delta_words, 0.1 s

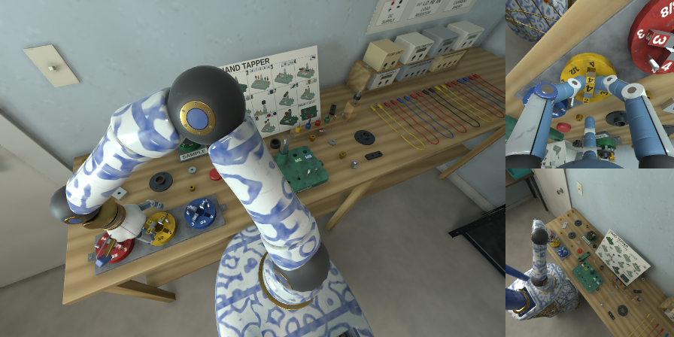R -300 607 205, 10 99 13, -72 -2 69, 51, tips 0 -13 147, 11 8 147, -65 38 147. Base. Head -22 55. Camera 675, 0 82 57, 100 0 0

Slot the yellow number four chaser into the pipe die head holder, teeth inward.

R down 4 tipaway 0 close 15t500507498i492490494m500500500 B500500500
